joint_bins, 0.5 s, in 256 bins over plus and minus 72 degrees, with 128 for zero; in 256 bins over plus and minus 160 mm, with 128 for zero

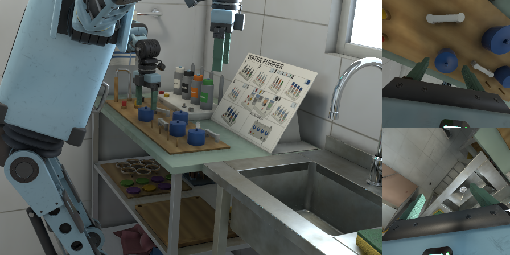R joints 10 110 27 126 -64 91 -112, 334 -371 353, -1 0 -100, 42 91 0, 110. L joints 89 82 -101 136 -116 71 86, 286 346 68, 1 0 -100, 45 -89 0, 80. Torso joints 462. Base. Camera -36 -1508 543, 25 93 -28, 97 -24 6

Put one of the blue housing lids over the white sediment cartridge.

128 128 128 128 128 128 128 255 122 124 126 123 122 123 130 185 128 128 128 128
